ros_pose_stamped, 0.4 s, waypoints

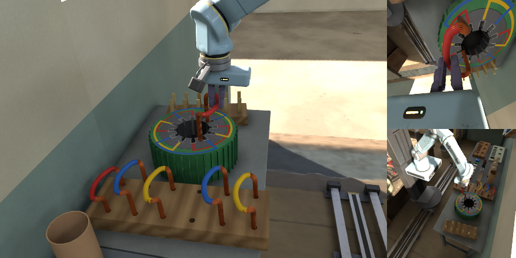R 605 -199 210, 5 0 -100, 100 0 5, 10. Base. Camera 475 436 561, 24 -80 -55, -97 -23 -8
pose: {position: {x: 0.6048, y: -0.1991, z: 0.2104}, orientation: {x: 0.706, y: 0.707, z: 0.015, w: 0.017}}
gripper: {position: 0.0098}
base: {forward: 0.0000, left: 0.0000, turn_left: 0.000}

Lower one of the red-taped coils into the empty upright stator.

pose: {position: {x: 0.6106, y: -0.2089, z: 0.2043}, orientation: {x: 0.854, y: 0.520, z: 0.014, w: 0.021}}
gripper: {position: 0.0003}
base: {forward: 0.0000, left: 0.0005, turn_left: 0.000}
